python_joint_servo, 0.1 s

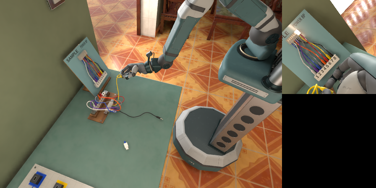R joints -39 51 114 -52 99, 534 430 113, 22 95 -22, 89 -29 -35, 0, tips 18 35 107, 19 53 109, 7 45 63. Torso joints 629. Base. Camera 116 841 704, 36 -51 -78, -81 -59 1
arm.servo_j([-0.688, 0.887, 1.987, -0.907, 1.734])
arm.gripper.move(0.000)
arm.move_thumb(0.018, 0.035, 0.107)
arm.move_index(0.019, 0.053, 0.109)
arm.move_middle(0.007, 0.045, 0.063)
torso.move(0.629)
base.move(0.000, 0.000, 0.000)

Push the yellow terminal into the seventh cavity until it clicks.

arm.servo_j([-0.688, 0.993, 1.883, -1.061, 1.659])
arm.move_thumb(0.019, 0.043, 0.103)
arm.move_index(0.021, 0.045, 0.104)
arm.move_middle(0.007, 0.045, 0.064)
